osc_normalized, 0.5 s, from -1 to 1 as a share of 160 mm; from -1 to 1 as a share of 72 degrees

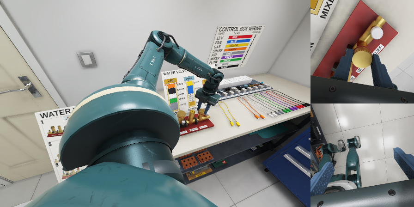R 308 -279 368, 0 0 -100, 0 -100 0, 110. L 472 444 107, 0 -1 -100, 38 -92 1, 34. Base. Head 71 38. Camera 57 82 533, 26 74 -62, 95 -33 0

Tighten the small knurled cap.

[0.000, 0.000, 0.000, 0.000, 0.000, 0.000, -1.00, 0.002, 0.003, 0.001, 0.004, 0.002, 0.000, 0.12, 0.000, 0.000, 0.000, 0.000, 0.000]
